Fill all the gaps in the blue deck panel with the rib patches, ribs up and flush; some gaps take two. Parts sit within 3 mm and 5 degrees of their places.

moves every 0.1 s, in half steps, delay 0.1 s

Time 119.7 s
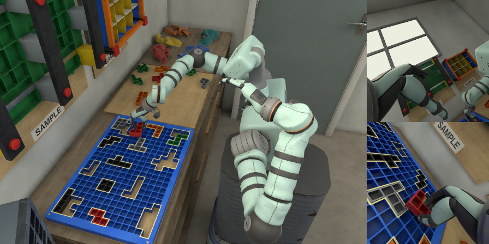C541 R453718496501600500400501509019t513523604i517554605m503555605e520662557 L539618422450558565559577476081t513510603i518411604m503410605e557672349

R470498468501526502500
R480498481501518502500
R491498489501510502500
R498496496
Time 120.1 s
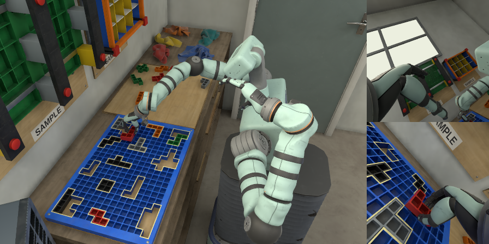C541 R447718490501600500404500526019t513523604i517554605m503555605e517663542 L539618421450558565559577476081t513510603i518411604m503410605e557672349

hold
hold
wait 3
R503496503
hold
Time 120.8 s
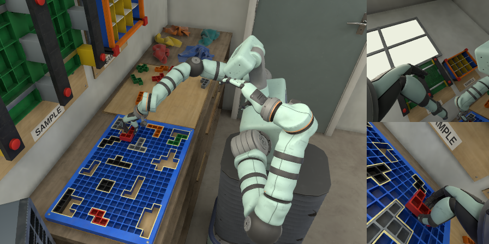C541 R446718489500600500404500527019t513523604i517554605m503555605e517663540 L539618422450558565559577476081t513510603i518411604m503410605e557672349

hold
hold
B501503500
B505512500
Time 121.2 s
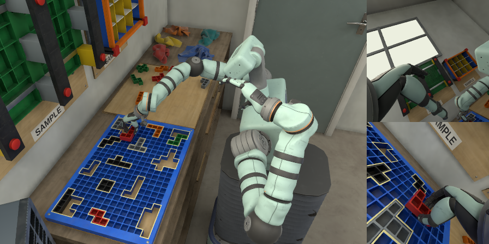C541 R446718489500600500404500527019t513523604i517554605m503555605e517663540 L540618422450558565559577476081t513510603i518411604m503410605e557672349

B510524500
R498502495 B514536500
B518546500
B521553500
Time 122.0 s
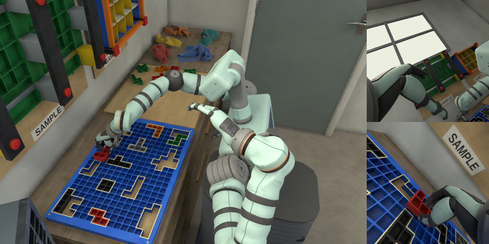C541 R422718458500600501404500527019t513523604i517554605m503555605e495663511 L515619390450558565559577476081t513510603i518411604m503410605e535672321

B514536500
B510525500
B505512500
hold
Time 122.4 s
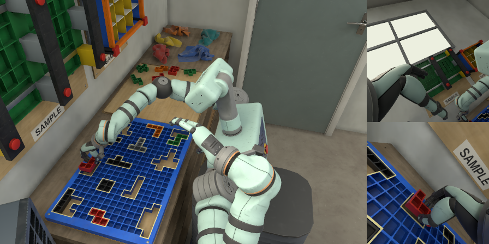C541 R413718445500600501404500527019t513523604i517554605m503555605e484663498 L506619377450558565559577476081t513510603i518411604m503410605e524671307

hold
hold
hold
hold
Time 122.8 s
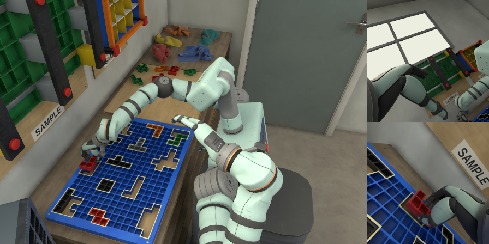C541 R414718446500600500404500527019t513523604i517554605m503555605e484663497 L507618379450558565558577476081t513510603i518411604m503410605e524672306

hold
hold
hold
hold
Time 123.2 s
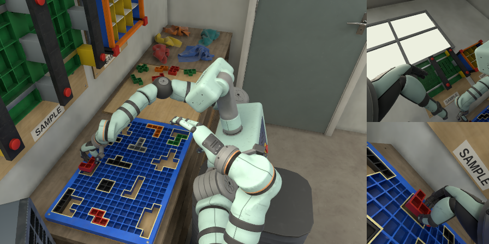C541 R413718446500600500404500527019t513523604i517554605m503555605e484663497 L506618378450558565559577476081t513510603i518411604m503410605e524672306

hold
hold
hold
hold
hold
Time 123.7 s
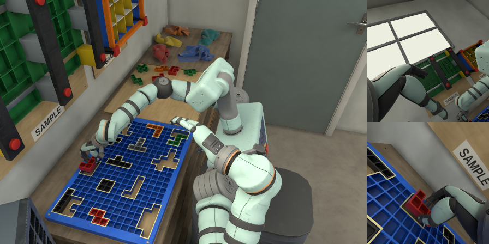C541 R413718446500600500404500527019t513523604i517554605m503555605e484663497 L506618378450558565559577476081t513510603i518411604m503410605e524672306

R503498501
R499510503498502501500
R495520504
R497516503498502501500
R503510501
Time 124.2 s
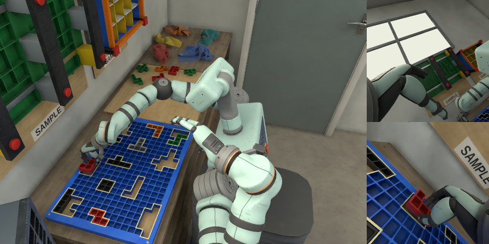C541 R412721446500600500404500528019t513523604i517554605m503555605e483666497 L506618378450558565559577476081t513510603i518411604m503410605e524672306

R505508502
R503508503
R503510501
R503510501t501512497i500492498m500496499
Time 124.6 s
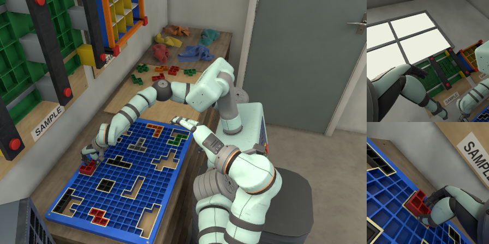C541 R412723446500600499404500528019t513523604i517554605m503555605e483667497 L506618378450558565559577476081t513510603i518411604m503410605e524672306

R503506501t500504499i500497499m500499499
Rt500499500i500501500m500501500
R503498501t500499500i500501500m500501500
Rt500499500i500502500m500502500
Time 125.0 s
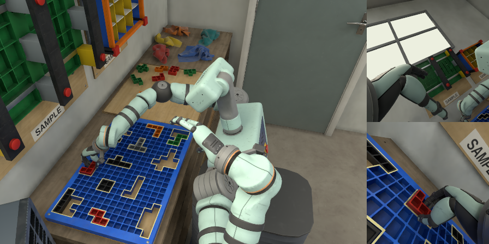C541 R412725446500600499404500528022t513521604i517555605m503556605e483668497 L506618378450558565559577476081t513510603i518411604m503410605e524672306

Rt500498500i500502500m500503500
Rt500494500i500506500m500506500
Rt500495500i500506500
Rm500504500
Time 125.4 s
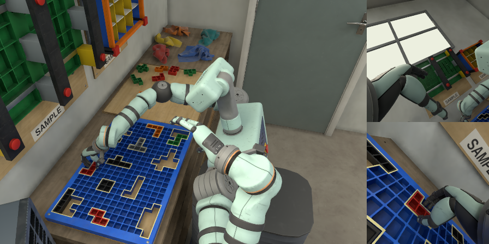C541 R412726446500600499404500528028t512519604i518558605m503560605e483668497 L506618378450558565559577476081t513510603i518411604m503410605e524672306

hold
Ri500501500
R503494503
R503486503
R504478505500502500500
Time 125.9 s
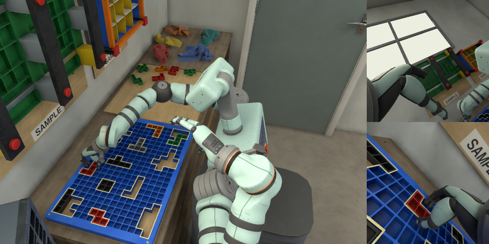C541 R412725446500600499404500528035t512515604i518563605m503563605e483668497 L506618378450558565559577476081t513510603i518411604m503410605e524672306

R511470524500508500500
R517464547500514500500
R523470575500520500500
R527482593499526498500
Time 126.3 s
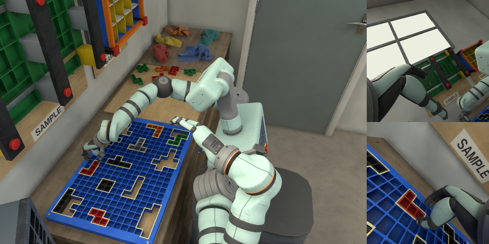C541 R414720451499600499406500534035t512515604i518563605m503563605e484663501 L506618378450558565559577476081t513510603i518411604m503410605e524672306

R530490600499528498500
R530494600502530499500e522476558
R530496600502530499500e525476555
R530498600501530497500
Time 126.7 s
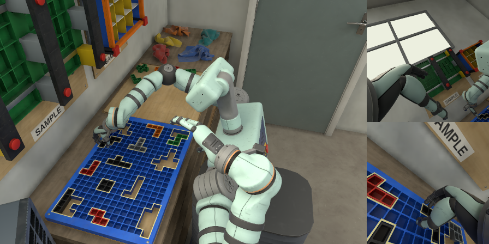C541 R420718472499600499415500552035t512515604i518563605m503563605e489658516 L506618378450558565559577476081t513510603i518411604m503410605e524672306

R531498602501530497500
R531496602500530500500
R531496602500530500500
R530498600501530497500
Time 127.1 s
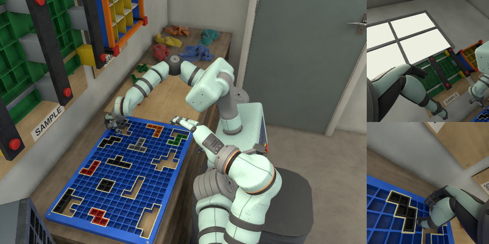C541 R427718494499600499429500570035t512515604i518563605m503563605e496654529 L506618378450558565559577476081t513510603i518411604m503410605e524672306

R530498600501528497500
R530498600502528499500
R532498600502530499500
R532496600502530499500
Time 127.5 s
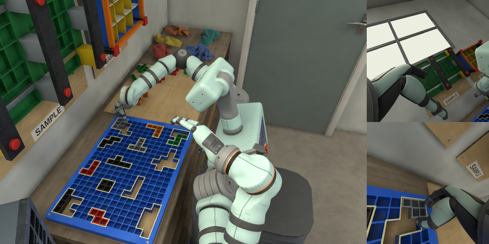C541 R433718517500600499446501584035t512515604i518563605m503563605e505653540 L506618378450558565559577476081t513510603i518411604m503410605e524672306

R530496599500528500500
R530498599500528500500
R530498600502530499500
R530498599502530499500
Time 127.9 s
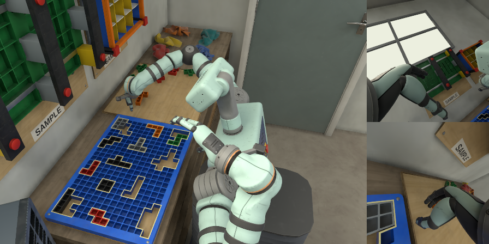C541 R440718539500600499466501594035t512515604i518563605m503563605e513653549 L506618378450558565559577476081t513510603i518411604m503410605e524672306

R530498599502528499500
R531496598502528499500
R531496598500530500500
R528500595500528500500
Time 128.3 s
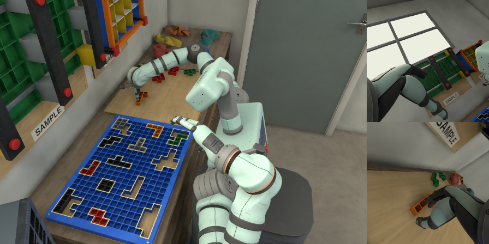C541 R447718563500600499491501600035t512515604i518563605m503563605e522655555 L506618378450558565559577476081t513510603i518411604m503410605e524672306

R525512583503524501500e505510506
R521524565503518501500
R514522540500512500500
R509512520500506500500
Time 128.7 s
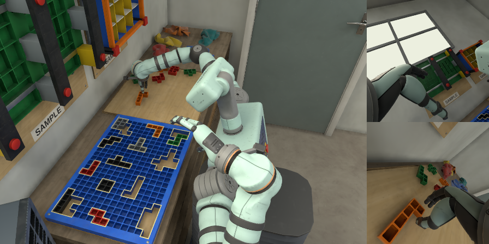C541 R452721579500600499506501600035t512515604i518563605m503563605e523657557 L506618378450558565559577476081t513510603i518411604m503410605e524672306

R506504508
hold
R502496499
hold
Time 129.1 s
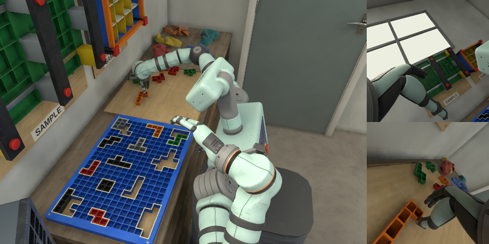C541 R453723582500600499509501600035t512515604i518563605m503563605e523658557 L506618378450558565559577476081t513510603i518411604m503410605e524672306

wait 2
R501496497
hold
R501496497
R501498497500502500500
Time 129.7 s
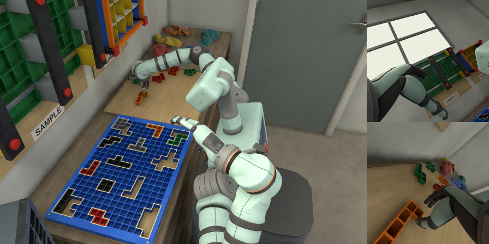C541 R453723582500600499509501600035t512515604i518563605m503563605e523658557 L506618378450558565559577476081t513510603i518411604m503410605e524672306

R502498499
hold
R503502501
R503512501503500501500
